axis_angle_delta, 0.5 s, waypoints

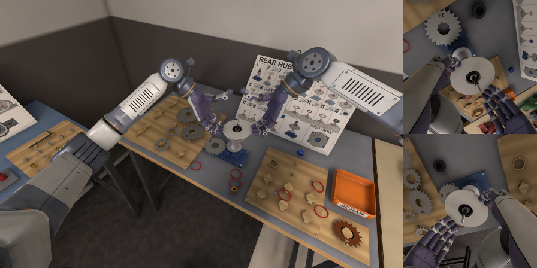R 610 -10 226, -17 91 -37, 14 -35 -93, 96, tips 15 -36 107, 21 129 107, 4 130 108, -13 131 104, -30 124 85. L 610 39 217, -9 -99 -10, -12 -9 99, 96, tips 15 36 106, 21 -130 107, 4 -131 108, -13 -131 104, -30 -124 85. Base. Head 13 45. Camera 129 20 596, 68 16 -71, 23 -97 0

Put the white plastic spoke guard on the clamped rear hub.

right position: 0.1 -1.2 -0.8; rotation: 1.00 0.04 0.02 10.5; thumb: 0.0 0.0 0.0; index: 0.0 0.0 0.0; middle: 0.1 -0.4 0.2; ring: 0.0 0.0 0.0; little: 0.0 0.1 -0.1
left position: 0.0 -1.8 0.2; rotation: 1.00 0.01 0.00 8.5; thumb: -0.1 0.0 0.1; index: -0.2 0.4 0.2; middle: 0.4 0.5 0.3; ring: 0.0 0.0 0.0; little: 0.0 -0.1 -0.1
base: 0.0 0.0 0.0
